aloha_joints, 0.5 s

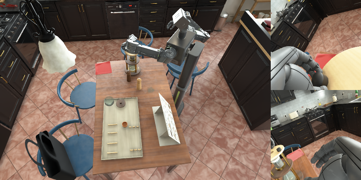R joints -49 43 67 130 120 -67 22, 301 -343 448, 8 86 -50, 100 -9 0, 27, tips 13 20 105, 18 59 106, 3 59 106, -11 60 102, -23 61 92. L joints 110 31 -124 102 62 -57 89, 578 123 345, -1 1 -100, -100 -9 1, 21, tips 13 -21 104, 20 -54 105, 5 -55 104, -8 -34 55, -18 -33 50. Torso joints 862. Base. Camera -268 1220 1516, 32 -49 -81, -84 -55 0
[1.925, 0.549, -2.165, 1.786, 1.083, -0.998, 1.549, 0.26, 0.013, -0.021, 0.104, 0.020, -0.054, 0.105, 0.005, -0.055, 0.104, -0.008, -0.034, 0.055, -0.018, -0.033, 0.050, -0.853, 0.749, 1.174, 2.266, 2.096, -1.172, 0.384, 0.34, 0.013, 0.020, 0.105, 0.018, 0.059, 0.106, 0.003, 0.059, 0.106, -0.011, 0.060, 0.102, -0.023, 0.061, 0.092, 0.862, 0.000, 0.000, 0.000]

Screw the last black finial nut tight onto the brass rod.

[1.816, 0.710, -2.051, 1.618, 1.760, -0.610, -0.015, 0.03, 0.015, -0.047, 0.095, 0.018, -0.040, 0.101, 0.004, -0.044, 0.100, -0.008, -0.034, 0.051, -0.017, -0.033, 0.047, -0.852, 0.749, 1.174, 2.266, 2.095, -1.171, 0.385, 0.34, 0.013, 0.020, 0.105, 0.018, 0.059, 0.106, 0.003, 0.059, 0.106, -0.011, 0.059, 0.102, -0.023, 0.061, 0.092, 0.862, 0.000, 0.000, 0.000]
